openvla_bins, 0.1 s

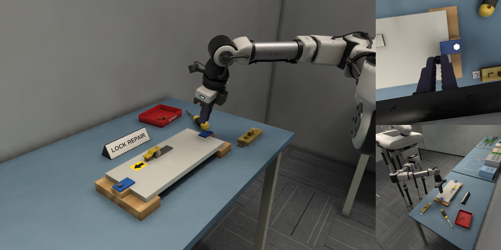R 52 -22 832, -17 75 64, 55 -47 69, 10. Base. Camera 459, 1 -90 -43

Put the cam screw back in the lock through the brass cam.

112 132 119 125 119 119 20 128 128 128
